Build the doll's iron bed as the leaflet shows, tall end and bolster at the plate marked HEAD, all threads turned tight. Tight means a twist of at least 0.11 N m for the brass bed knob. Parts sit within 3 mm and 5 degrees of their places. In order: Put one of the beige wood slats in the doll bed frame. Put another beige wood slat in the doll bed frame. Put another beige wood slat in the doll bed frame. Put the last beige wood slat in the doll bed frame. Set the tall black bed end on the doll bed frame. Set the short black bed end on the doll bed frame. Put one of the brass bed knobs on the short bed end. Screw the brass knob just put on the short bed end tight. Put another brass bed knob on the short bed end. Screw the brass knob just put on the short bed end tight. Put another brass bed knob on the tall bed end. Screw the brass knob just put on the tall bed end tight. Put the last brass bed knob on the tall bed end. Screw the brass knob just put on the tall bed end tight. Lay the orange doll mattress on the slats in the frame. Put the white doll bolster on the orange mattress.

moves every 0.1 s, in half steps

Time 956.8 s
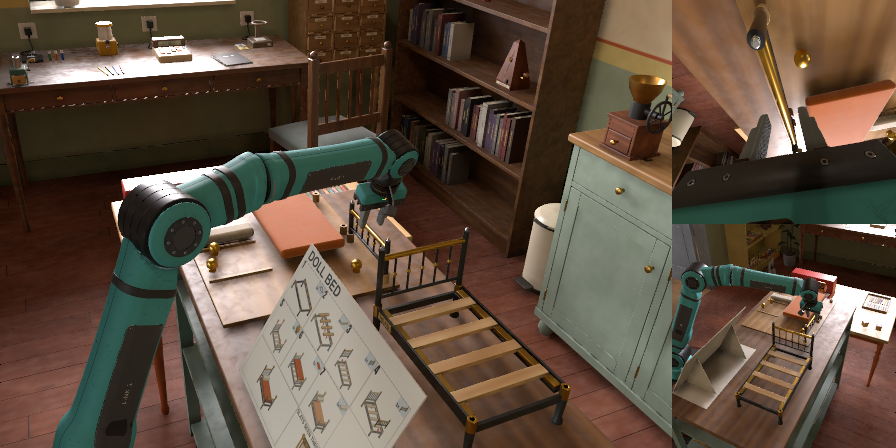C530 R525695588485593533408499460037

R493540514
R492538512
R495530510
R495514504
R497504500
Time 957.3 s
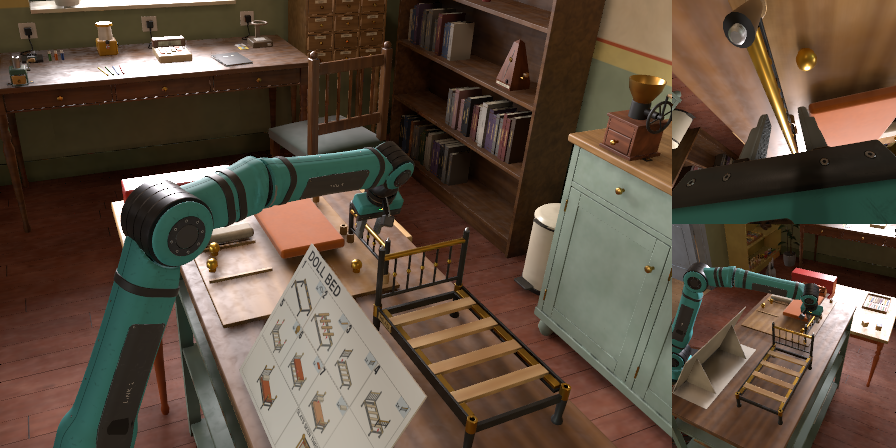C530 R524703591485593533408499460037

R499498498
hold
hold
R499496498500500500462
hold
hold
R500498497
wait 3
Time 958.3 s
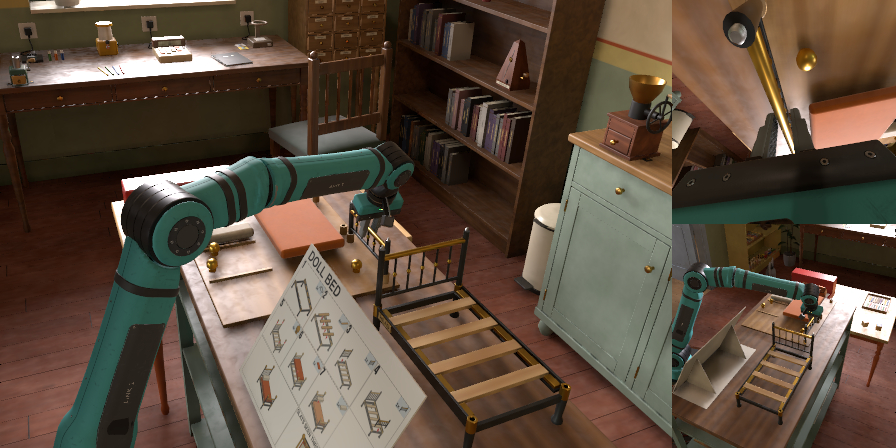C530 R524703591485593533408499460012

hold
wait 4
R499484498
R499468498
R497440497
R499418496
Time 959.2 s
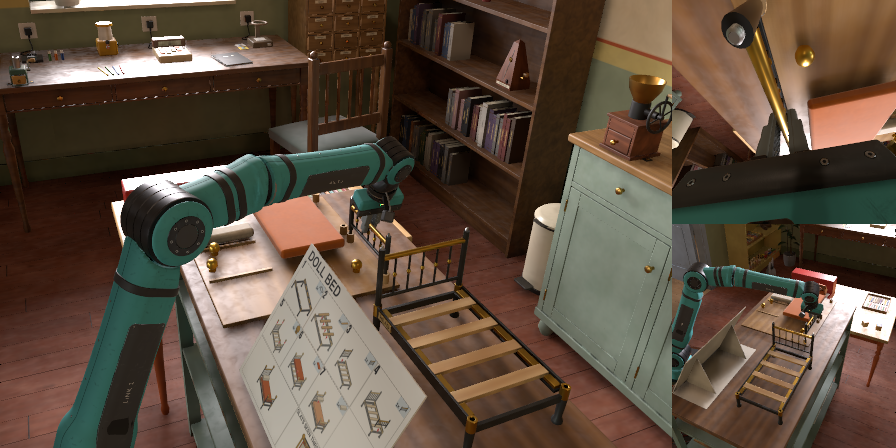C530 R524699591485593533408499460011

R499394496
R502380493
R504372486502504499500
R511374475502508499500
R516378460500512500500
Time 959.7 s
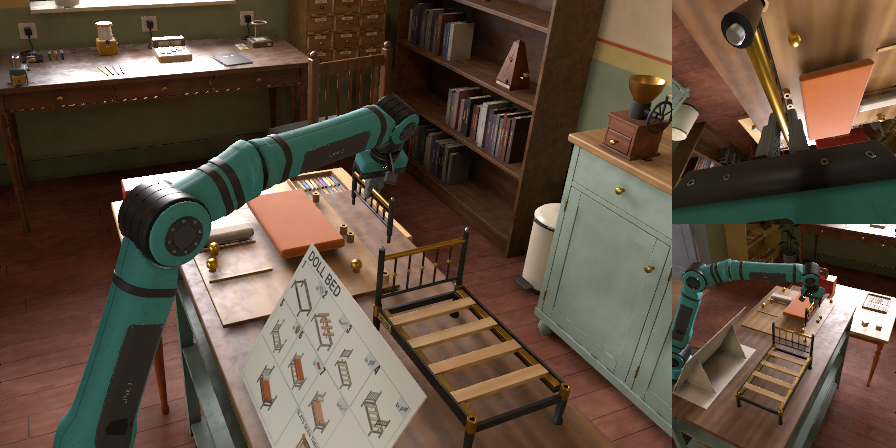C530 R525673589486593533408500462011

R523386444500518500500
R530400427500524500500
R536414412502528499500
R544432400502530499500
R547446392500534500500
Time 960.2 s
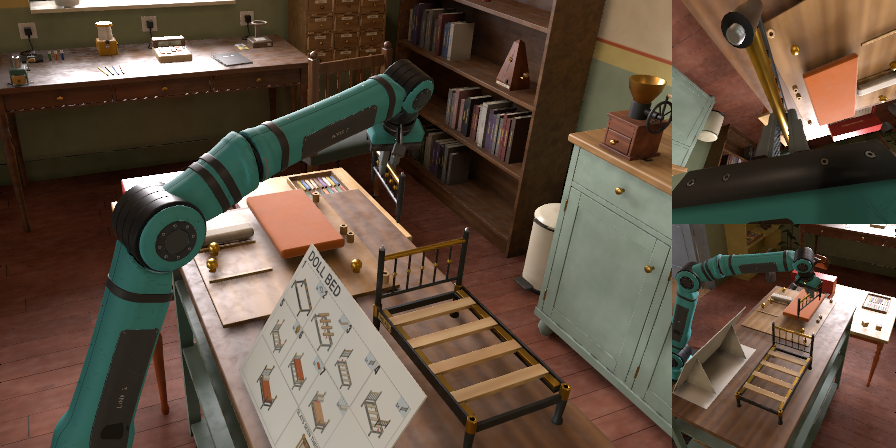C530 R531653575492593535403500477011

R549460388500536500500
R549466385500536500500
R550472382500536500500
R551476381499538498500
R551480381499538498500
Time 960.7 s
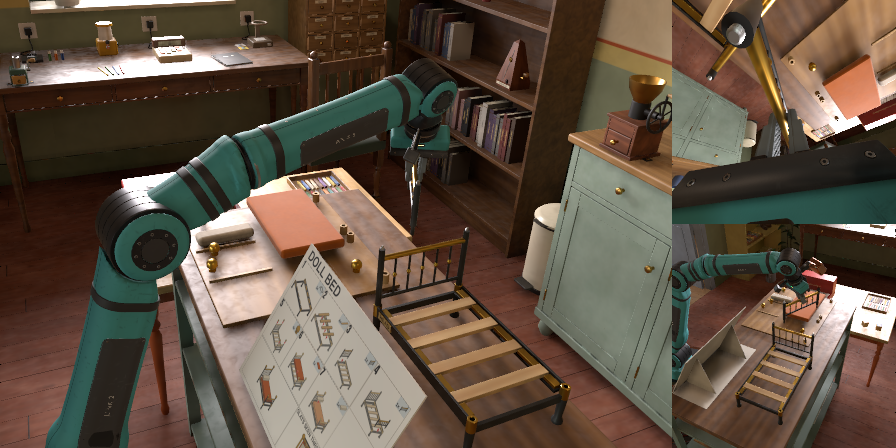C530 R543645549501593537400499505011

R550484382499538498500
R550486382499538498500
R550488379499538498500
R550494379500538500500
R550496379500538500500
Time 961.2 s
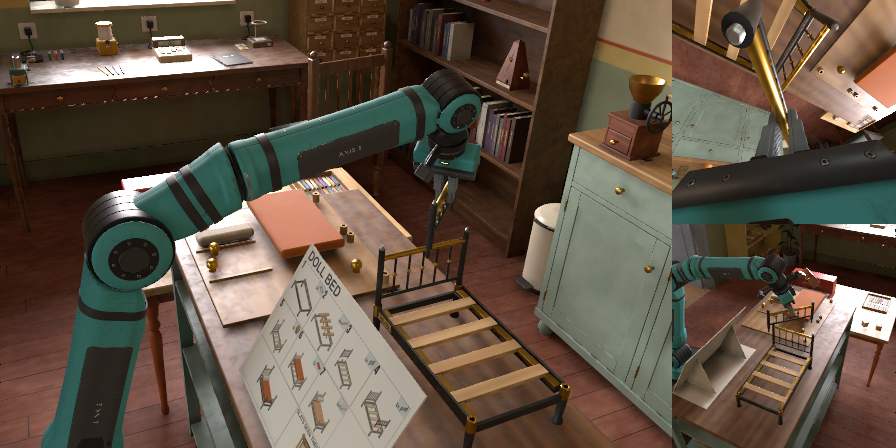C530 R557643520513593534408499538011

R551500381499538498500
R551502381499538498500
R550508382499538498500
R548510381499538498500
R548514381497536500500
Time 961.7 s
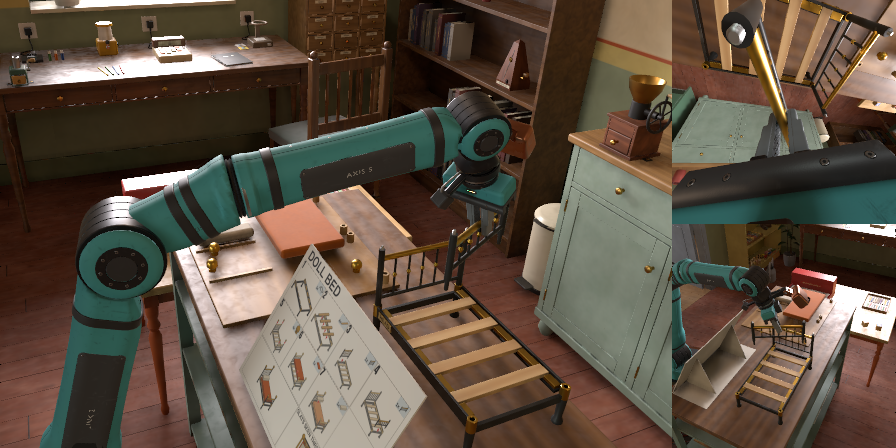C530 R569644493523593529423499564011

R548518381497536500500
R548526383499536498500
R548536386499536498500
R544550394499534498500
R538568405498532501500
